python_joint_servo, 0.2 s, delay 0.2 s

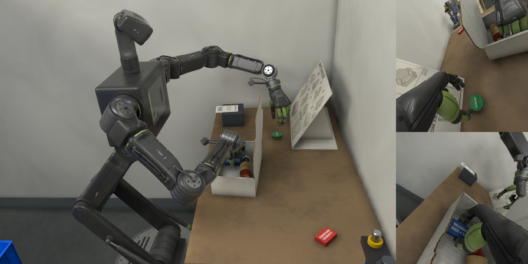R joints 51 22 -77 102 68 -51 -19, 358 88 27, -1 14 -99, 2 99 14, 31, tips 15 21 124, 24 67 126, 6 68 125, -10 43 55, -22 42 51. L joints 82 59 -94 75 120 -55 -59, 537 326 97, 0 0 -100, -48 88 0, 57, tips 15 -11 125, 23 -83 126, 6 -83 125, -10 -40 66, -21 -39 60. Torso joints 384. Base. Camera 570 -1181 884, -23 85 -48, 97 21 -11
right.servo_j([0.888, 0.391, -1.338, 1.789, 1.188, -0.884, -0.332])
right.gripper.move(0.031)
right.move_thumb(0.015, 0.021, 0.124)
right.move_index(0.024, 0.067, 0.126)
right.move_middle(0.006, 0.068, 0.125)
right.move_ring(-0.010, 0.043, 0.055)
right.move_little(-0.022, 0.042, 0.051)
left.servo_j([1.423, 1.033, -1.638, 1.302, 2.099, -0.958, -1.026])
left.gripper.move(0.057)
left.move_thumb(0.015, -0.011, 0.125)
left.move_index(0.023, -0.083, 0.126)
left.move_middle(0.006, -0.083, 0.125)
left.move_ring(-0.010, -0.040, 0.066)
left.move_little(-0.021, -0.039, 0.060)
torso.move(0.384)
base.move(0.000, 0.000, 0.000)

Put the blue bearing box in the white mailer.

right.servo_j([0.879, 0.389, -1.342, 1.777, 1.183, -0.873, -0.341])
right.gripper.move(0.017)
right.move_thumb(0.016, 0.035, 0.122)
right.move_index(0.023, 0.061, 0.124)
right.move_middle(0.006, 0.063, 0.124)
right.move_ring(-0.010, 0.044, 0.055)
right.move_little(-0.021, 0.041, 0.052)
left.servo_j([1.421, 1.032, -1.637, 1.298, 2.101, -0.959, -1.029])
